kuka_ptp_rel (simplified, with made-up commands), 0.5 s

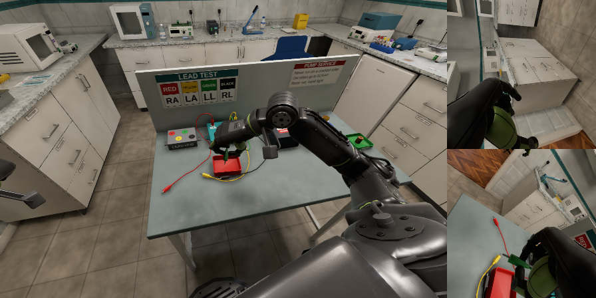R joints 34 54 -20 129 73 -77 -9, 418 -191 170, 21 1 -98, 53 84 12, 4, tips 18 32 106, 19 56 107, 6 45 64, -10 43 57, -22 41 52. L joints 79 65 -76 119 -146 87 -159, 516 374 202, 18 68 -71, -97 25 0, 47, tips 15 -4 123, 15 -89 124, 6 -43 74, -10 -40 66, -22 -39 59. Torso joints 446. Base. Camera 96 -34 557, 63 -30 -71, -42 -91 0

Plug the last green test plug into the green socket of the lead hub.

R: PTP_REL {A1 10.35, A2 -9.90, A3 -7.99, A4 -17.70, A5 -5.72, A6 7.94, A7 -30.28}
R: GRIP(0.5)
R: SET_thumb({thumb_x 0.1, thumb_y 4.0, thumb_z -1.2})
R: SET_index({index_x 0.4, index_y -2.3, index_z -0.4})
R: SET_middle({middle_x 0.0, middle_y 0.0, middle_z -1.1})
R: SET_ring({ring_x 0.2, ring_y -0.3, ring_z -0.7})
R: SET_little({little_x -0.5, little_y 1.0, little_z 0.3})
L: PTP_REL {A1 0.00, A2 0.06, A3 0.01, A4 0.08, A5 0.01, A6 0.01, A7 0.02}
L: GRIP(47.2)
